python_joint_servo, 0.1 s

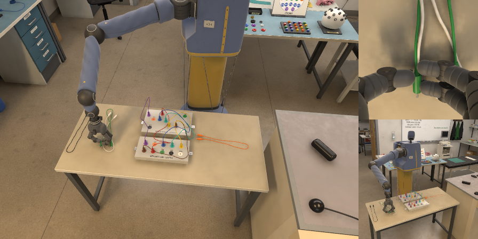R joints 73 69 -90 77 -66 -4 12, 748 -729 13, 12 -1 -99, 9 100 0, 4, tips 0 -16 158, 15 8 160, -15 13 160. Torso joints 724. Base. Camera 1591 -226 1249, -64 -1 -77, -1 100 0
arm.servo_j([1.279, 1.206, -1.578, 1.342, -1.154, -0.069, 0.210])
arm.gripper.move(0.004)
arm.move_thumb(0.000, -0.016, 0.158)
arm.move_index(0.015, 0.008, 0.160)
arm.move_middle(-0.015, 0.013, 0.160)
torso.move(0.724)
base.move(0.000, 0.000, 0.000)

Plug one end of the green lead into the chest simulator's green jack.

arm.servo_j([1.301, 1.217, -1.565, 1.358, -1.190, -0.071, 0.216])
arm.gripper.move(0.000)
arm.move_thumb(0.000, -0.012, 0.157)
arm.move_index(0.015, 0.003, 0.158)
arm.move_middle(-0.015, 0.010, 0.159)
